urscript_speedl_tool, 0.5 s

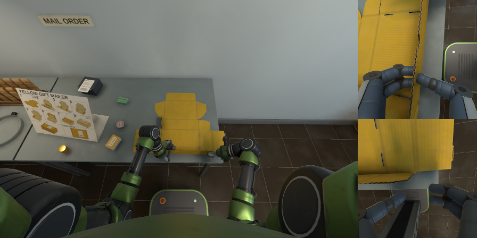R 217 871 254, -14 99 10, 99 14 0, 40, tips 0 -29 129, 12 28 131, -12 27 131. L -46 875 290, 41 88 23, 0 26 -97, 0, tips 0 5 125, 12 -9 128, -12 -7 128. Base. Head 0 60. Camera 925, 0 87 50, 100 0 0

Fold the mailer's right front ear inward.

speedl(in_tool([0.110, 0.003, 0.046, 0.01, -0.01, 0.01]), a=5) # right
rq_move(173) # right
set_thumb([0.000, 0.000, 0.000]) # right
set_index([0.000, 0.000, 0.000]) # right
set_middle([0.000, 0.000, 0.000]) # right
speedl(in_tool([0.000, 0.000, 0.000, 0.00, 0.00, 0.00]), a=5) # left
rq_move(255) # left
set_thumb([0.000, 0.000, 0.000]) # left
set_index([0.000, 0.000, 0.000]) # left
set_middle([0.000, 0.000, 0.000]) # left
set_base([0.000, 0.000, 0.000])
set_head([0.00, 0.00])
